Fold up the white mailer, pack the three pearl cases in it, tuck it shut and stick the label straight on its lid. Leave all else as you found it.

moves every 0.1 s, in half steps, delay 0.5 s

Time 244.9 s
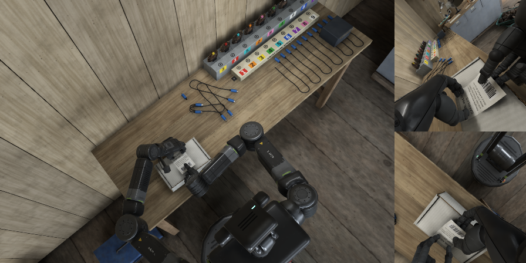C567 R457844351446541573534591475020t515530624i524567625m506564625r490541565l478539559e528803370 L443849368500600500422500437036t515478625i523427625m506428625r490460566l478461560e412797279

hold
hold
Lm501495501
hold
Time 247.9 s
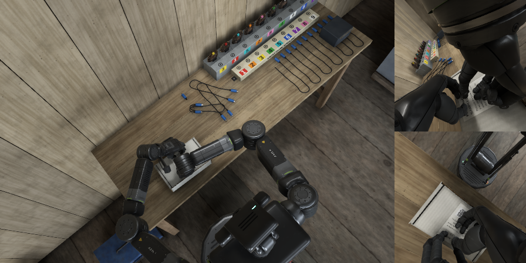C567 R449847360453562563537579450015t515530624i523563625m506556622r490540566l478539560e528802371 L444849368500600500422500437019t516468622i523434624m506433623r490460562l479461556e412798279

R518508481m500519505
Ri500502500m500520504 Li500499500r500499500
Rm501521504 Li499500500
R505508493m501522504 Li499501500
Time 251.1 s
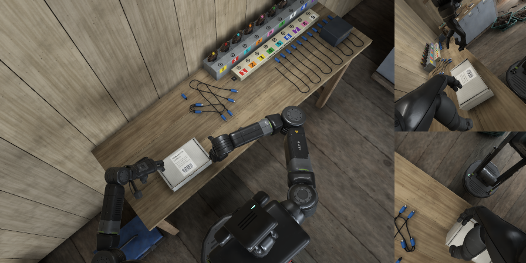C567 R487829373453562563537579451056t515511624i524582625m506582625r490540566l478539560e566793381 L422829339500600500422500437075t515498624i523409625m506408625r490460566l479461559e397789250

hold
hold
hold
hold
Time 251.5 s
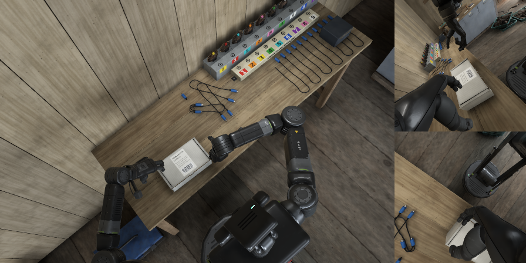C567 R487829372453562563537579451056t515511624i524582625m506582625r490540566l478539560e566793381 L422829339500600500422500437075t515498624i523409625m506408625r490460566l479461559e397789250

hold
hold
hold
hold
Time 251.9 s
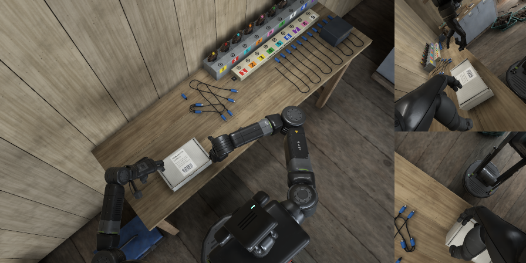C567 R487829372453562563537579451056t515511624i524582625m506582625r490540566l478539560e566793381 L422829339500600500422500437075t515498624i523409625m506408625r490460566l479461559e397789250

done
